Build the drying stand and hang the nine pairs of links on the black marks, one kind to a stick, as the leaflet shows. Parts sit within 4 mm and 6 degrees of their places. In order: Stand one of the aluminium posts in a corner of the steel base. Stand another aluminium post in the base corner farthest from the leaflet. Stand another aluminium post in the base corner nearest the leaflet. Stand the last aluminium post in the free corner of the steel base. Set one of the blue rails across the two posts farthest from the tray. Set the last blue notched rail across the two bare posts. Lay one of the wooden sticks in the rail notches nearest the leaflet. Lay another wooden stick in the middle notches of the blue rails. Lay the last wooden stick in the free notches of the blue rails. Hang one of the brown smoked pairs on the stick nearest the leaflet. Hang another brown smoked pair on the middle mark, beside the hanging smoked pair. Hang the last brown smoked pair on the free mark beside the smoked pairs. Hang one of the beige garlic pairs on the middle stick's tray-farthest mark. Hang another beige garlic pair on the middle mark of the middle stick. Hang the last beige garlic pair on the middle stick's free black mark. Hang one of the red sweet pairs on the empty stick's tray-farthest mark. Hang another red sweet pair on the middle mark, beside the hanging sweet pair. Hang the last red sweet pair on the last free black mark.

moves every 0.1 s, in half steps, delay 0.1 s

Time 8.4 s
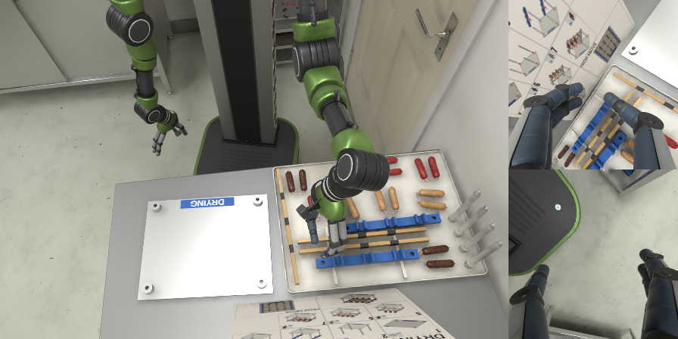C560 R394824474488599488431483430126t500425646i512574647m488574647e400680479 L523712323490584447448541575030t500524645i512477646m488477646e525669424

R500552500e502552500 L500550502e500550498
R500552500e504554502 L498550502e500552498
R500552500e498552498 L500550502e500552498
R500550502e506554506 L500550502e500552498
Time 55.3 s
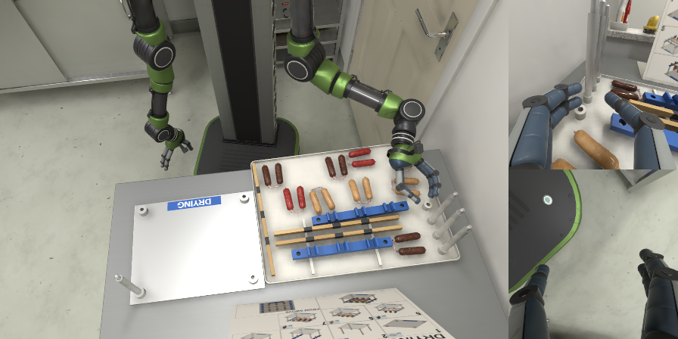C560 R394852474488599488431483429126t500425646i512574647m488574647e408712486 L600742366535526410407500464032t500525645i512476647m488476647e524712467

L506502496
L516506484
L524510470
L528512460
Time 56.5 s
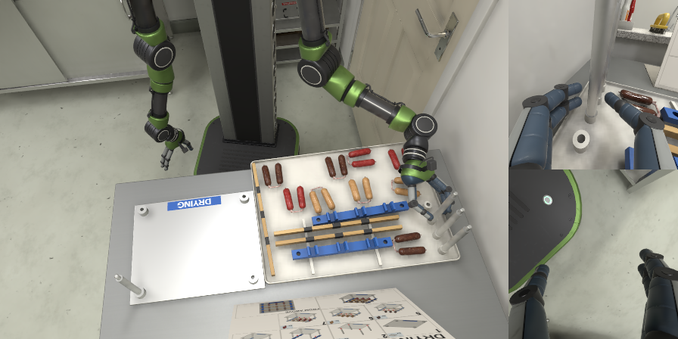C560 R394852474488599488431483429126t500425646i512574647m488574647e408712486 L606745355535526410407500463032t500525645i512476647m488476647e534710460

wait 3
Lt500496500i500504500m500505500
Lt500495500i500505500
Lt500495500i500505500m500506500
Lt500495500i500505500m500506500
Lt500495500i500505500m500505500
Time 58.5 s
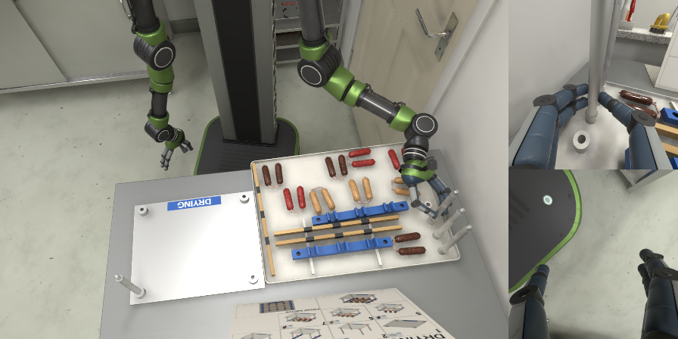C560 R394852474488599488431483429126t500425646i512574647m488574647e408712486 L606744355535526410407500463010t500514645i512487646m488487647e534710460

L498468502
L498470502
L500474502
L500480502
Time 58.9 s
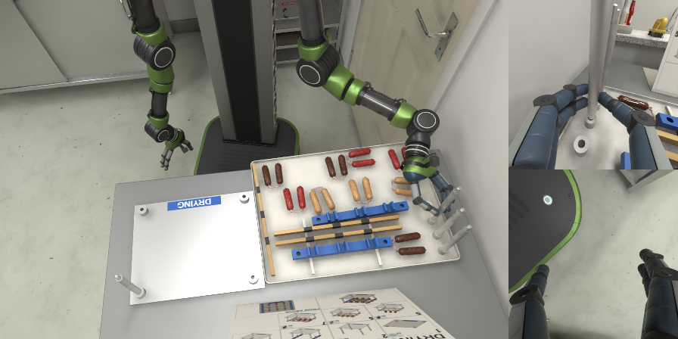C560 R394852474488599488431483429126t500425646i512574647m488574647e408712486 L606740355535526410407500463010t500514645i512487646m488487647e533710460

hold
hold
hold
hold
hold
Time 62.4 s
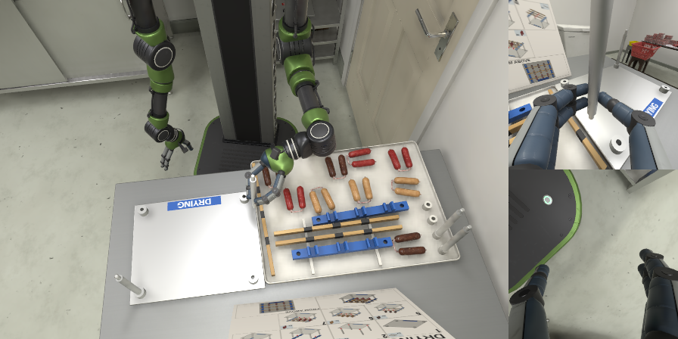C560 R394852474488599488431483429126t500425646i512574647m488574647e408712486 L482729363443526422419500559010t500514645i512487646m488487647e517711481

L346508512
L346508514
L346508514
L346508512
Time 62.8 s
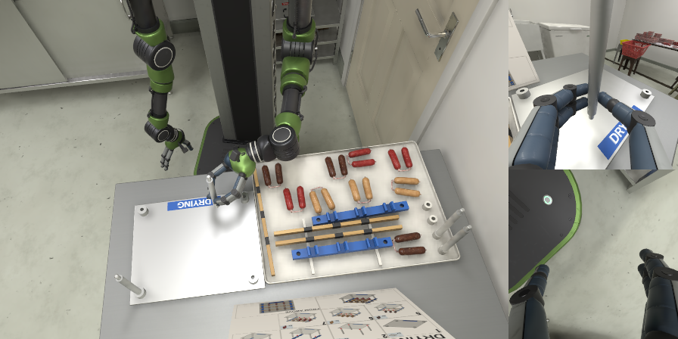C560 R394852474488599488431483429126t500425646i512574647m488574647e408712486 L455731364440526425422500562010t500514645i512487646m488487647e521711480

L346508512
L348508512
L358508511
L370508509
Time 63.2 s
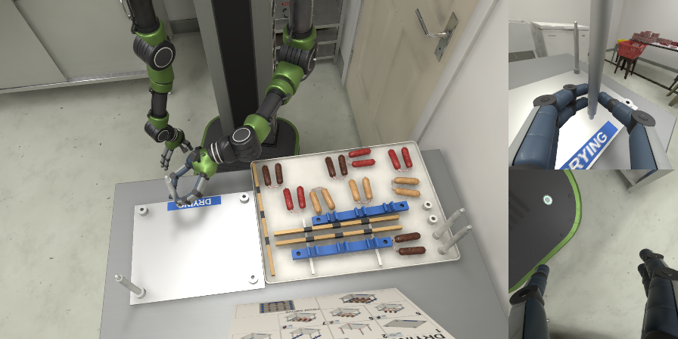C560 R394852474488599488431483429126t500425646i512574647m488574647e408712486 L429732366440526425422500562010t500514645i512487646m488487647e519712472

L390506509
L408504507
L432502507
L452500504
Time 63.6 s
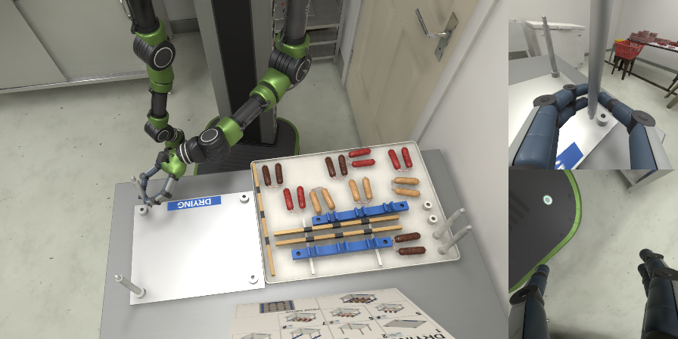C560 R394852474488599488431483429126t500425646i512574647m488574647e408712486 L409734367440526425422500563010t500514645i512487646m488487647e513711463

L474500502
L488500502t500489496i500511496
hold
hold
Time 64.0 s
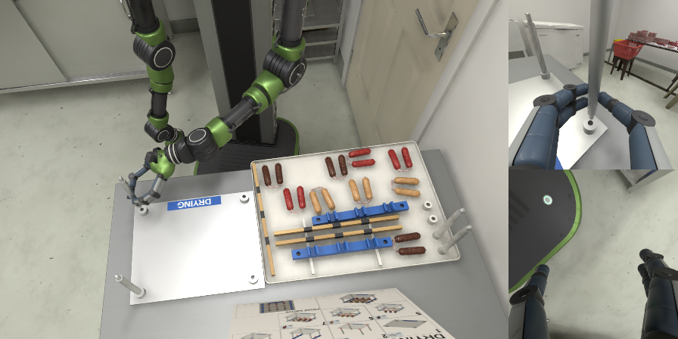C560 R394852474488599488431483429126t500425646i512574647m488574647e408712486 L402734368439526425422500563010t500514645i512487646m488487647e509711461

hold
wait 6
L504498500
hold
hold
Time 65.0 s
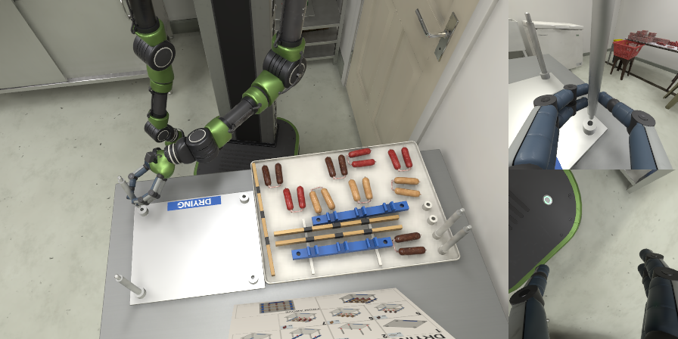C560 R394852474488599488431483429126t500425646i512574647m488574647e408712486 L402734368439526425422500563010t500514645i512487646m488487647e509711460

hold
L502500502
L502504502
L502508502500500498500
L502510502
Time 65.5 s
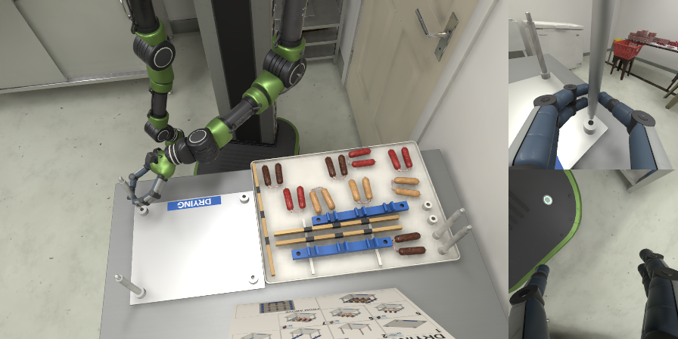C560 R394852474488599488431483429126t500425646i512574647m488574647e408712486 L402735367439526425422500563010t500514645i512487646m488487647e509711461

L502512502
L502512502500500498500
L500512502
L500510502
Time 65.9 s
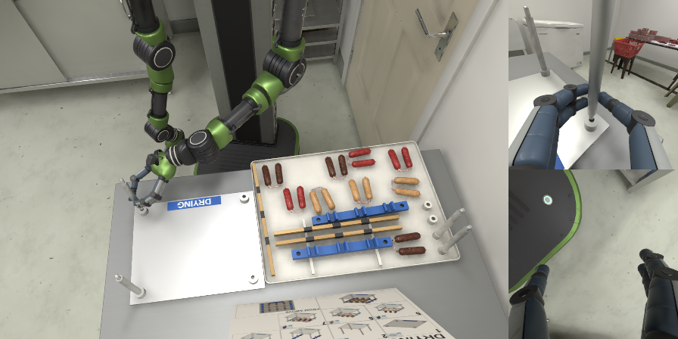C560 R394852474488599488431483429126t500425646i512574647m488574647e408712486 L403737368440527425422501563010t500514645i512487646m488487647e509711460

L500508502
L502506502
L502506502
L502506502
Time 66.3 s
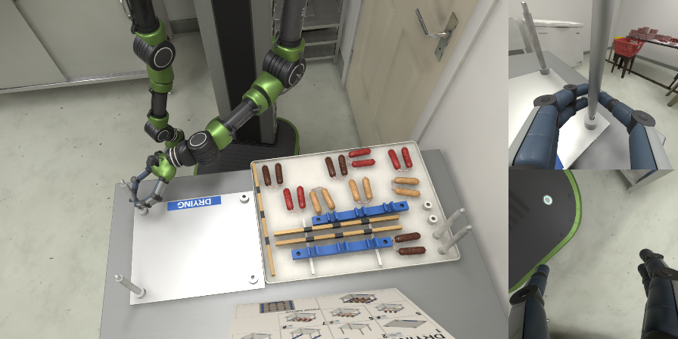C560 R394852474488599488431483429126t500425646i512574647m488574647e408712486 L402739368440527425422501563010t500514645i512487646m488487647e509711460

L502506502
L502506502
L502508502
L502510500
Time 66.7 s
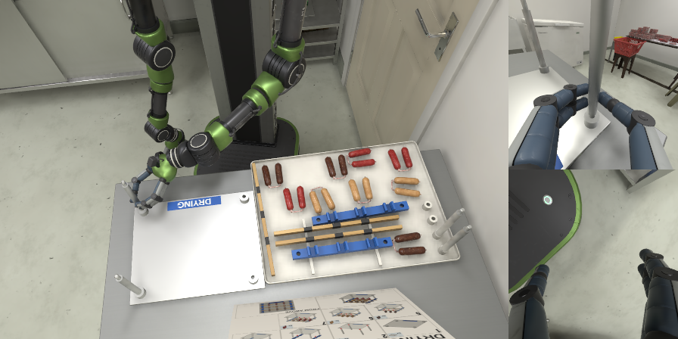C560 R394852474488599488431483429126t500425646i512574647m488574647e408712486 L402740368440527425422501563010t500514645i512487646m488487647e509711460

L502512500
L502512500
L502514502
L502512502
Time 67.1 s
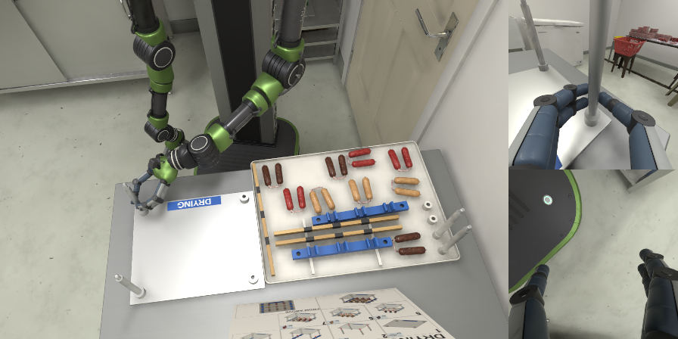C560 R394852474488599488431483429126t500425646i512574647m488574647e408712486 L402743368440527425422501563010t500514645i512487646m488487647e508711460

L502508502
hold
L502498502
hold
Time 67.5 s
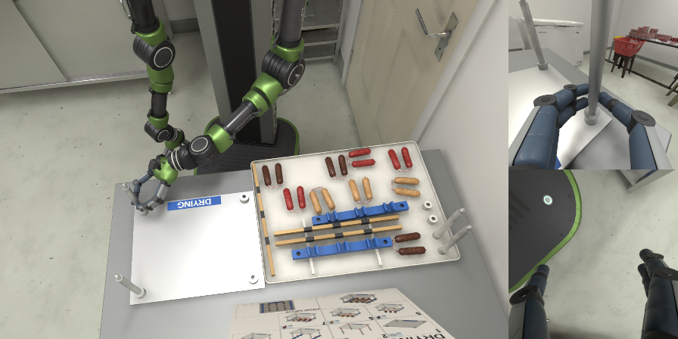C560 R394852474488599488431483429126t500425646i512574647m488574647e408712486 L402743368440527425422501563010t500514645i512487646m488487647e508711459

hold
hold
hold
hold
Lt500493497i500507497m500507498
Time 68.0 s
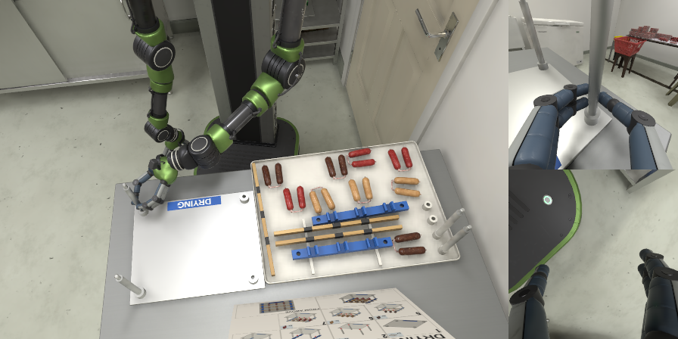C560 R394852474488599488431483429126t500425646i512574647m488574647e408712486 L402743368440527425422501563010t500514645i512487646m488487647e508711460

Lt500499500i500501500m500501500
Lt500501500i500499500m500499500
Lt500502500i500497500m500497500
Lt500503500i500496500m500496500
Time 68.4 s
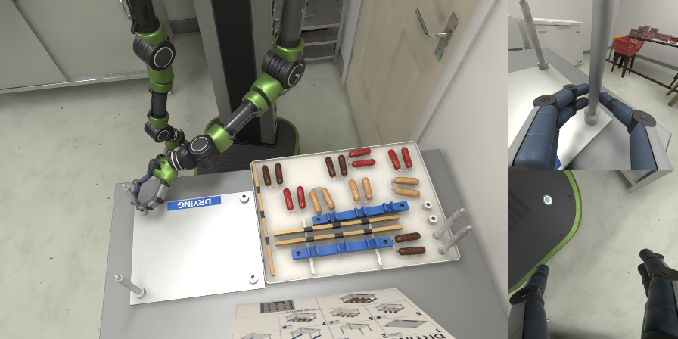C560 R394852474488599488431483429126t500425646i512574647m488574647e408712486 L402743368440527425422501563013t500516646i512487647m488486647e508711460

Lt500506500i500493500m500493500
L502498502t500507500i500493500m500493500
Lt500505500i500494500
hold
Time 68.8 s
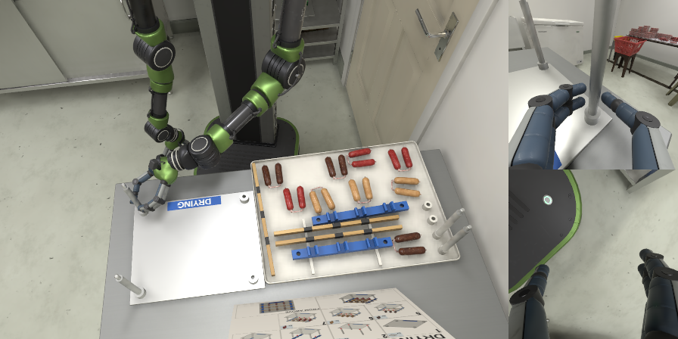C560 R394852474488599488431483429126t500425646i512574647m488574647e408712486 L402743368440527425422501563025t500522646i512480647m488480647e508711460

hold
L506496508
L518488522
L540482538
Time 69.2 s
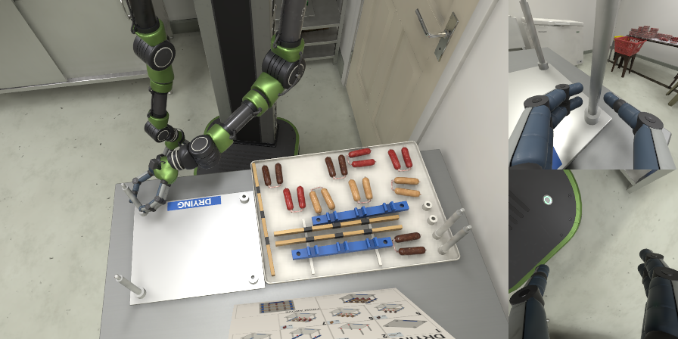C560 R394852474488599488431483429126t500425646i512574647m488574647e408712486 L403743368440527425422501563030t500524646i512477647m488478647e509711460

L572478545
L602478541
L628480527
L644484513
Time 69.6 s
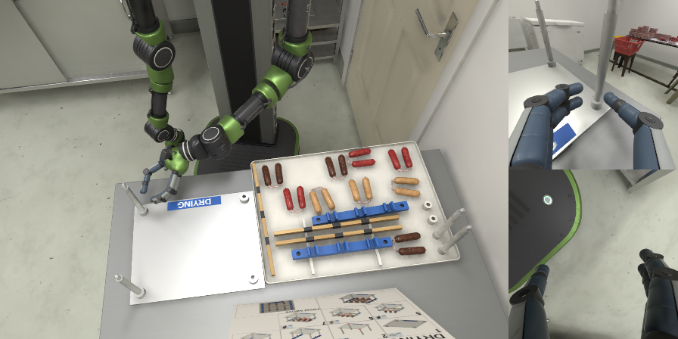C560 R394852474488599488431483429126t500425646i512574647m488574647e408712486 L411741373440528425422501563030t500524646i512477647m488478647e517712469

L652488502
L654490496
L654492492
L654494490
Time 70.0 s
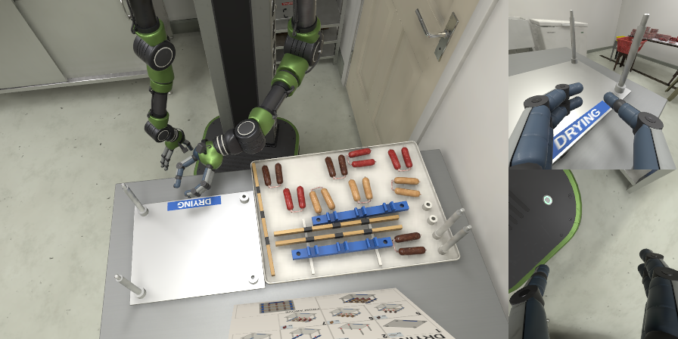C560 R394852474488599488431483429126t500425646i512574647m488574647e408712486 L438738376439528425422501563030t500524646i512477647m488477647e525711482

L654494488
L654494486500496500500
L654496484500490500500
L654498484500484500500
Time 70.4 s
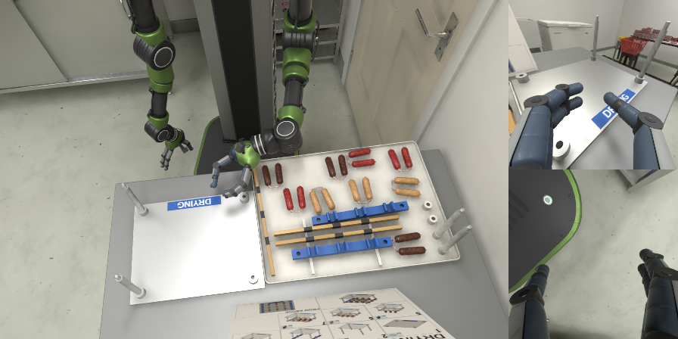C560 R394852474488599488431483429126t500425646i512574647m488574647e408712486 L465737374440527425422501563030t500524646i512477647m488477647e521710490

L652498484498480500500
L652498482500478500500
L652498482500476500500
L654498480500472500500
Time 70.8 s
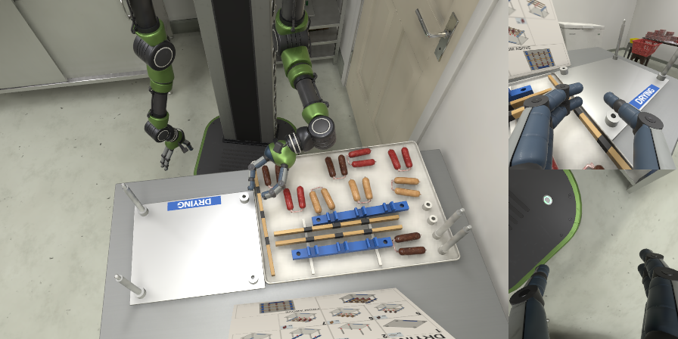C560 R394852474488599488431483429126t500425646i512574647m488574647e408712486 L491736371447527420417501555030t500524646i512477647m488477647e514710489

L654498480500470500500
L654500480500470500500
L652500480500470500500
L652500478498470500500
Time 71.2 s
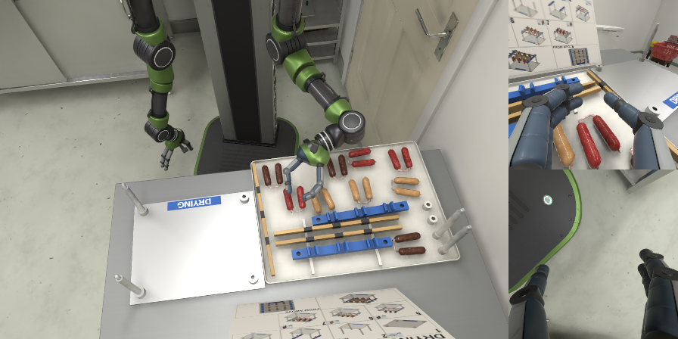C560 R394852474488599488431483429126t500425646i512574647m488574647e408712486 L517736368460527412409500541030t500524646i512477647m488477647e511711483

L654500478498468500500
L654502478500468500500
L654502478500468500500
L654502476500468500500
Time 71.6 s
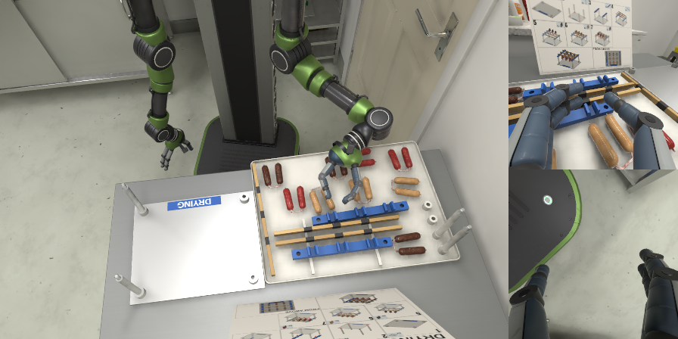C560 R394852474488599488431483429126t500425646i512574647m488574647e408712486 L544737365476526407403500525030t500524646i512477647m488477647e515712474

L654502476500470500500
L652504478500472498500
L650506478500474498500
L646506478500474500500
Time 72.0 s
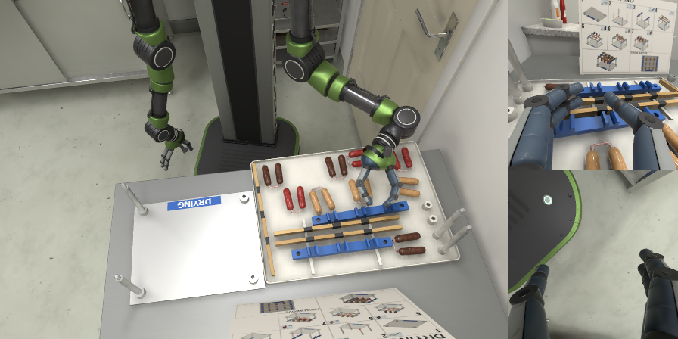C560 R394852474488599488431483429126t500425646i512574647m488574647e408712486 L570737360492526404400500508030t500524646i512477647m488477647e525712465

L634506481500478500500
L620508483500482500500
L600510487500486500500
L580510489500488500500
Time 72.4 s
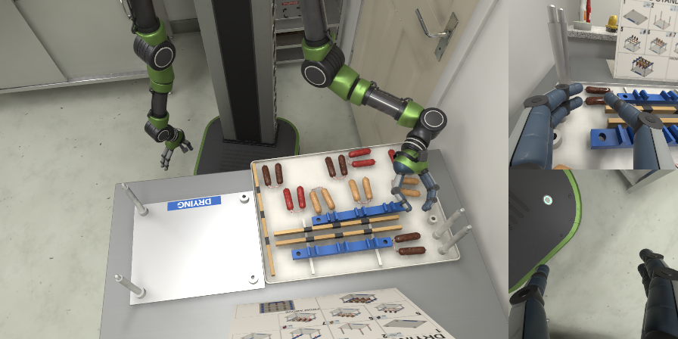C560 R394852474488599488431483429126t500425646i512574647m488574647e408712486 L594739357504526403400500495030t500524646i512477647m488477647e538709458

L556512491
L536510496
L518506500
L506502502502498500500
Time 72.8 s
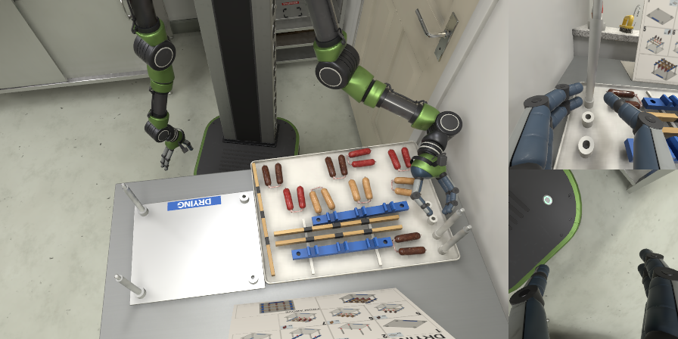C560 R394852474488599488431483429126t500425646i512574647m488574647e408712486 L606741355509525404400500491030t500524646i512477647m488477647e547706454

hold
hold
hold
hold
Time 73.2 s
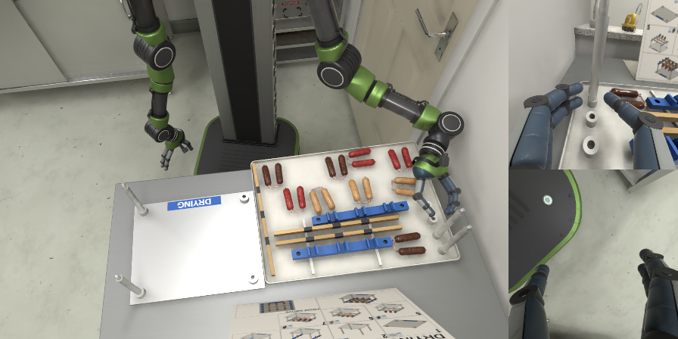C560 R394852474488599488431483429126t500425646i512574647m488574647e408712486 L607742355510526404401500490030t500524646i512477647m488477647e547706453

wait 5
L496496502
hold
hold
hold
L498510484
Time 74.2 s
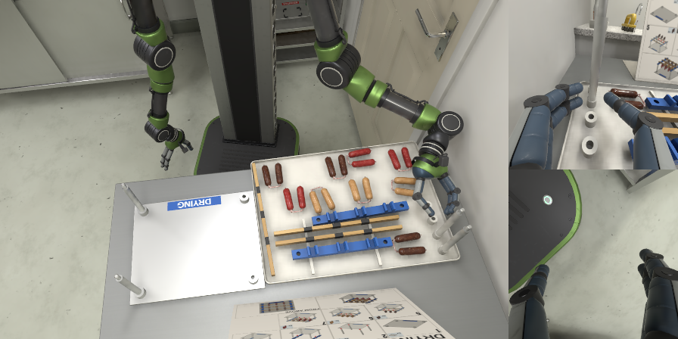C560 R394852474488599488431483429126t500425646i512574647m488574647e408712486 L607742355510526404401500490030t500524646i512477647m488477647e547706453

L498518468
L500518456
L502510456498500498500
L504502462
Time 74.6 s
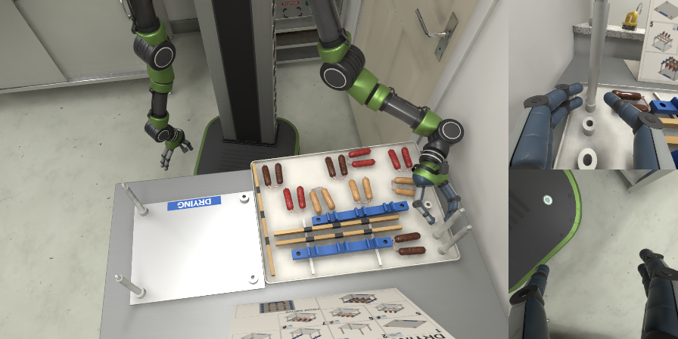C560 R394852474488599488431483429126t500425646i512574647m488574647e408712486 L607744349510526404401500490030t500524646i512477647m488477647e549705451

L502498472
hold
L500496496
hold
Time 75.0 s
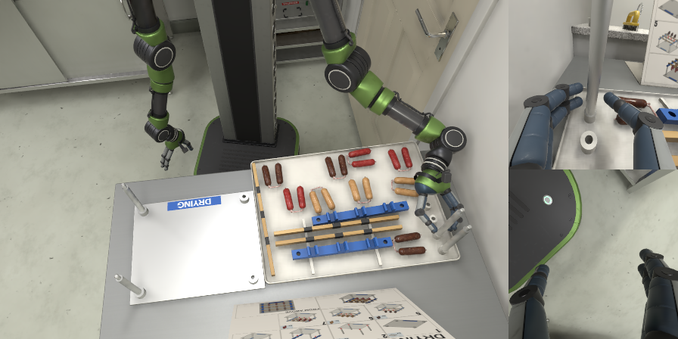C560 R394852474488599488431483429126t500425646i512574647m488574647e408712486 L607745345510525404401500490030t500524646i512477647m488477647e552703447

hold
L498498502t500495500i500505500m500506500
hold
Lt500495500i500505500m500506500
Lt500495500i500505500m500506500
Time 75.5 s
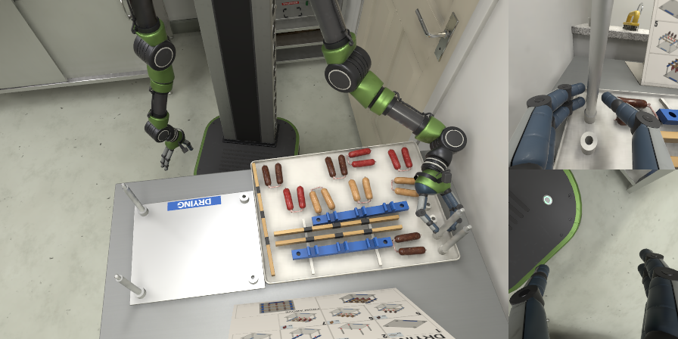C560 R394852474488599488431483429126t500425646i512574647m488574647e408712486 L607745344510525404401500490023t500521646i512480647m488481647e552703447

Lt500495500i500505500m500506500
Lt500495500i500505500m500501499
Lt500499500i500505500
Li500502500
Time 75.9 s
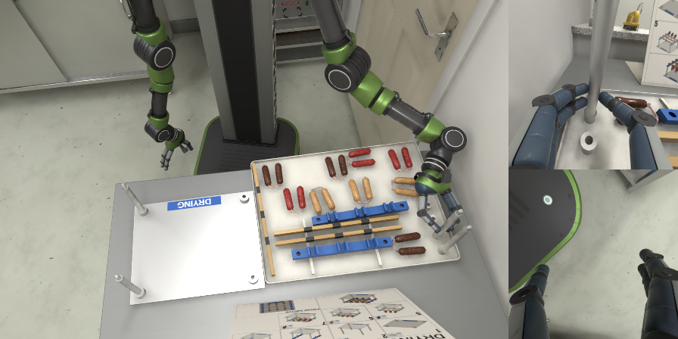C560 R394852474488599488431483429126t500425646i512574647m488574647e408712486 L607745344510525404401500490014t500516646i512485647m488485647e552703447

Lt500495498i500503499m500507499
Lt500489496i500506497m500510498
Lt500485494i500509496m500512496
Lt500487494i500509496
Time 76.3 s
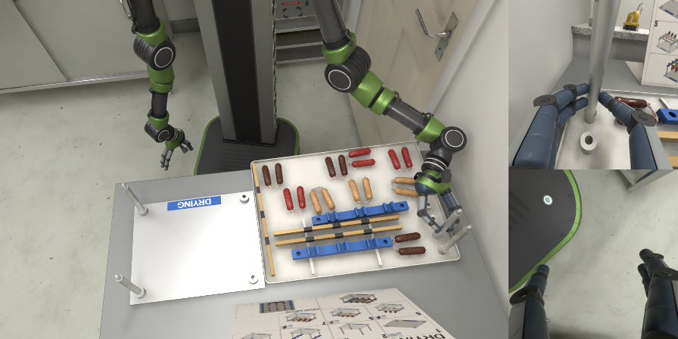C560 R394852474488599488431483429126t500425646i512574647m488574647e408712486 L607745344510525404401500490011t500515645i512487647m488486647e552703447

L498488502i500510496m500512496
L498470502t500488495
L490444500
L476422496
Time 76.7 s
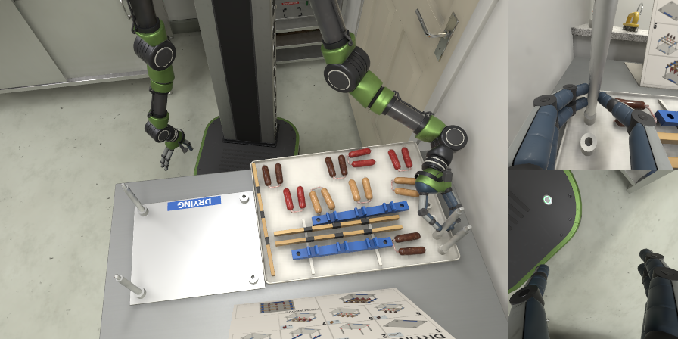C560 R394852473488599488431483429126t500425646i512574647m488574647e408712486 L607742345510526404401500490011t500514645i512487646m488486647e552703447

L446418491500502500500
L406430483500504500500
L374450475498506500500
L356468472498508500500
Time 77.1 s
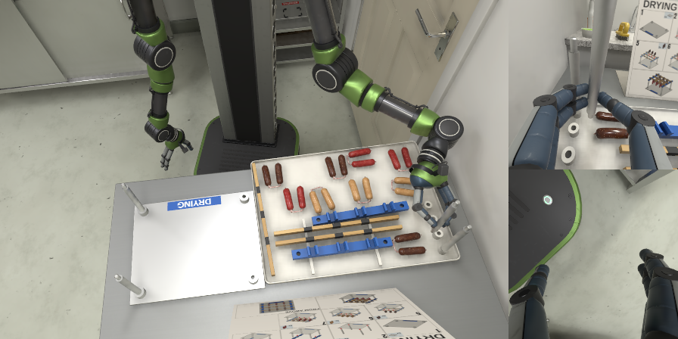C560 R394852474488599488431483429126t500425646i512574647m488574647e408712486 L597730342509526404400501491011t500514645i512487646m488486647e544706451

L350480472498510500500
L350486472498510500500
L350492472498512500500
L352496472498512500500
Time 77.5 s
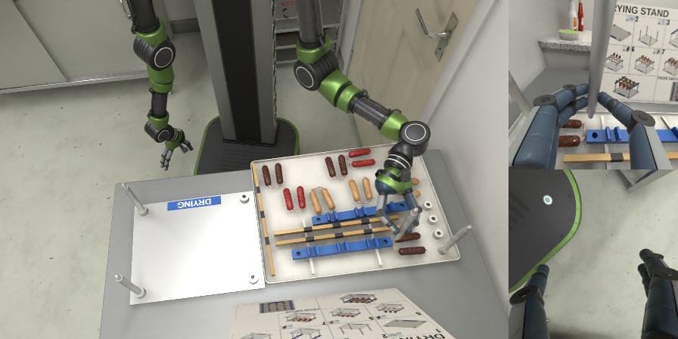C560 R394852474488599488431483429126t500425646i512574647m488574647e408712486 L571727336504526404400501496011t500514645i512487646m488486647e532710456

L352498472498512500500
L352500472498512500500m500512495
L352502472498512500500
L352506472500512500500
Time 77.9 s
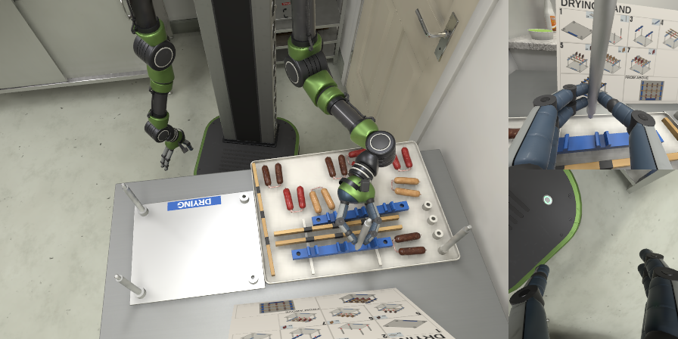C560 R394852474488599488431483429126t500425646i512574647m488574647e408712486 L545727331498526403400501502011t500514645i512487646m488486647e524711460

L352508472500510500500
L352510472500510500500
L352512472498510500500
L352514470498510500500
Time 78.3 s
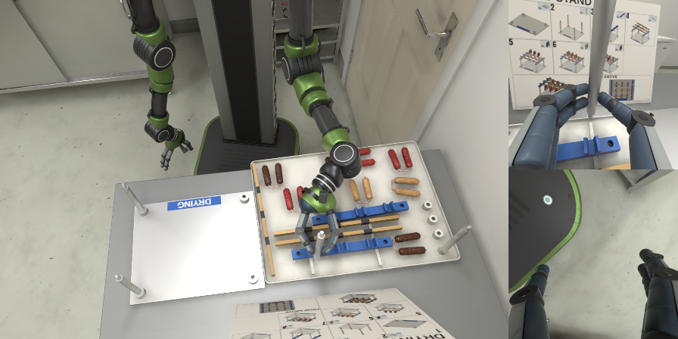C560 R394852474488599488431483429126t500425646i512574647m488574647e408712486 L520728325493526404400501508011t500514645i512487646m488486647e521712462

L360518471500510500500
L370518473500508500500
L388520479500508500500
L406518483
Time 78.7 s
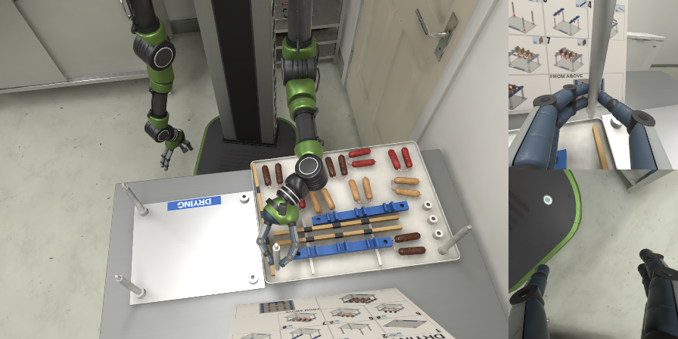C560 R394852474488599488431483429126t500425646i512574647m488574647e408712486 L496732320488525404401501513011t500514645i512487646m488487647e519711458

L430520487t500489496m500513494
L450518491500504500500
L470516496
hold
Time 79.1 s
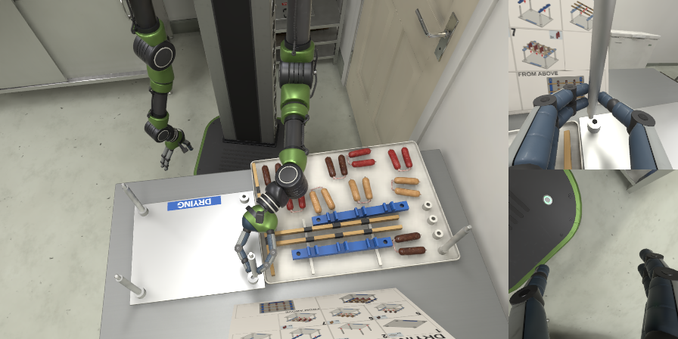C560 R394852474488599488431483429126t500425646i512574647m488574647e408712486 L484735318486525404401501515011t500514645i512487646m488487647e517710454

L496502500
hold
hold
hold
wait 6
